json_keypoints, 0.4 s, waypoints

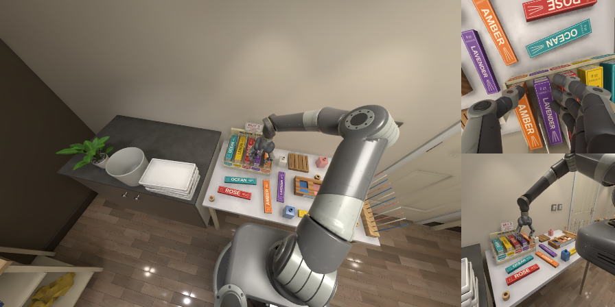R 603 119 158, -6 6 -100, 29 96 4, 51, tips 0 -38 176, 30 36 178, 0 36 178, -30 37 178. Base. Camera 13 173 950, 59 14 -79, 22 -97 0
{"arm": {"points": [610.0, 112.5, 277.5, 593.0, 85.3, 156.6, 613.4, 153.3, 159.2], "thumb": [0.0, -38.2, 175.9], "index": [30.3, 36.3, 177.9], "middle": [0.0, 36.1, 178.1], "ring": [-30.3, 36.6, 178.3]}, "base": [0.0, 0.0, 0.000]}

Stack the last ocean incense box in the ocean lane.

{"arm": {"points": [542.2, 199.4, 277.1, 514.8, 182.4, 156.2, 566.9, 231.1, 158.6], "thumb": [0.0, -38.5, 175.9], "index": [30.3, 36.4, 177.8], "middle": [0.0, 36.3, 178.0], "ring": [-30.3, 36.9, 178.2]}}
